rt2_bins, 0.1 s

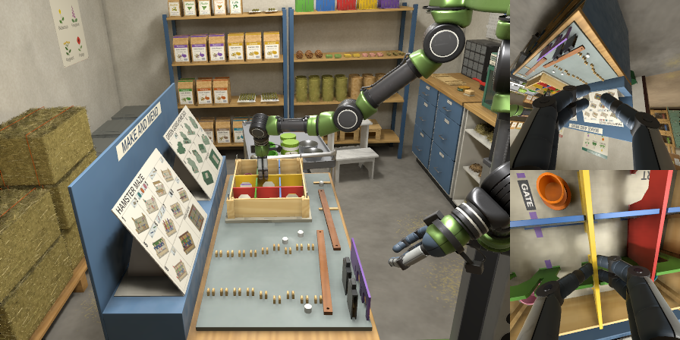R 658 -455 975, -2 15 -99, 4 99 15, 0, tips 0 -9 144, 12 8 146, -12 7 145. L 407 465 1215, 47 -50 -73, 68 73 -7, 15, tips 0 17 145, 12 -15 146, -12 -15 146. Base. Camera 672 1141 1710, 1 -91 -40, -100 0 -4

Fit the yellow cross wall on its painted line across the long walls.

0 128 128 127 128 128 128 255 128 128 128 128 128 128 128 128 128 128 128 128 128 128 128 224 128 128 128 128 128 128 128 128 128 128 128 128
